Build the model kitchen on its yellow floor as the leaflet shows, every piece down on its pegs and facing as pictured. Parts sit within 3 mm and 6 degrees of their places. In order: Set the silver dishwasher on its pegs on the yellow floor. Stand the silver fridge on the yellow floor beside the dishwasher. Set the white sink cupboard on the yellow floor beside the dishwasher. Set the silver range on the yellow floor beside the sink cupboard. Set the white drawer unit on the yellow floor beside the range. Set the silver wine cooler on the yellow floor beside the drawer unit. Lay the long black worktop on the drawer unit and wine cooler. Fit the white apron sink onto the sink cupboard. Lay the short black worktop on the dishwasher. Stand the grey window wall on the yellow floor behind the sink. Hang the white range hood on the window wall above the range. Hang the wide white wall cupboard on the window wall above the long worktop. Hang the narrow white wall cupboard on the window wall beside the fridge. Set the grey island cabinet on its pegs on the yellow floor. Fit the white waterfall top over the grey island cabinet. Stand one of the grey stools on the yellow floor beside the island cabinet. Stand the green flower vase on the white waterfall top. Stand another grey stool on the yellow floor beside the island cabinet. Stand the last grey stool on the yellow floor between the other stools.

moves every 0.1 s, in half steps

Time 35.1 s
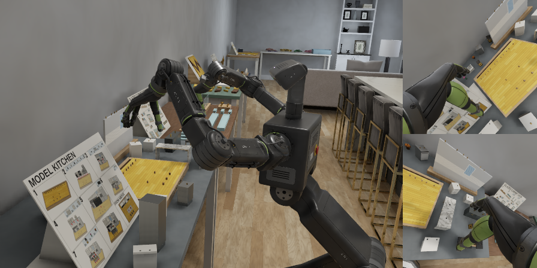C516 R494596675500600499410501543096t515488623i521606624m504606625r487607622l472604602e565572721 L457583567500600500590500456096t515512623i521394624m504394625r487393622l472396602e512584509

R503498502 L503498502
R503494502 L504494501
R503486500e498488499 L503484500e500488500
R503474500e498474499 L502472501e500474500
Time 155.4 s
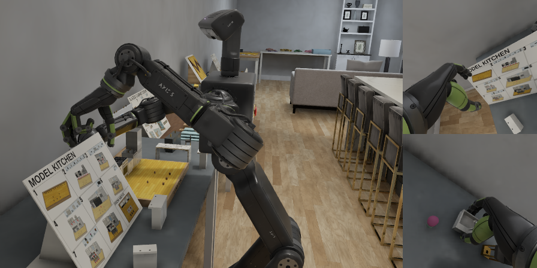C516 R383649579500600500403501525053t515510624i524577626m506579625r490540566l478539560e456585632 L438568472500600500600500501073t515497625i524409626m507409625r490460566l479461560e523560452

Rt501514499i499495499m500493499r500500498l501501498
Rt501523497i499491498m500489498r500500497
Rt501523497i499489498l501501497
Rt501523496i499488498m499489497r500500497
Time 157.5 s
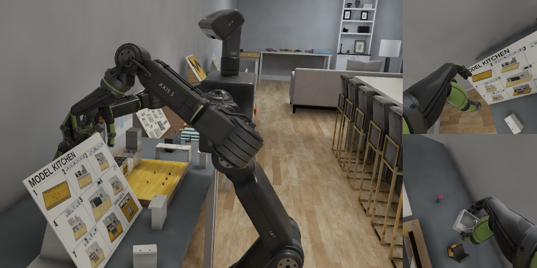C516 R386633586500600500413500451048t515513624i524577625m506577625r490543556l478542551e456577658 L438568472500600500600500501073t515497625i524409626m507409625r490460566l479461560e523560452

R511476522500436500500
R511478522500436500500
R514480522502436501500
R514480522502436501500
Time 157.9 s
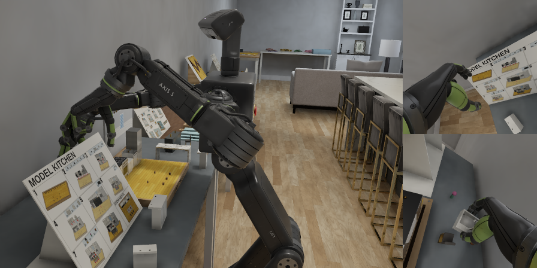C516 R388628591500600500446500416048t515513624i524577625m506577625r490543556l478542551e457577662 L438568472500600500600500501073t515497625i524409626m507409625r490460566l479461560e523560452

R520478524500436500500
R526478525500436500500
R538478529502436501500
R549478532502436501500
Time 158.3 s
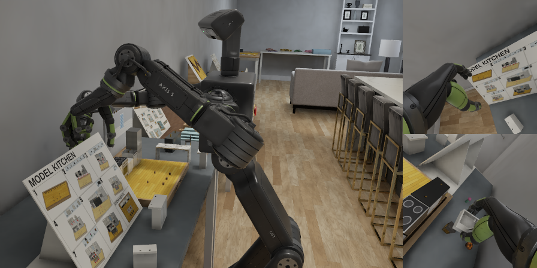C516 R395623597500600500497500400048t515513624i524577625m506577625r490543556l478542551e456577661 L438568472500600500600500501073t515497625i524409626m507409625r490460566l479461560e523560452

R554478535502436501500e498486506
R556478534500436500500e498484506
R558478536501436498500
R558480536503436500500
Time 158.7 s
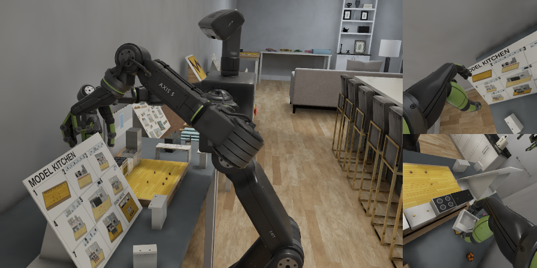C516 R407619604500600499544499410048t515513624i524577625m506577625r490543556l478542551e457575663 L438568472500600500600500501073t515497625i524409626m507409625r490460566l479461560e523560452

R558480536502436501500
R558480536503436500500
R558480536503436500500
R558480536503438500500e503474517
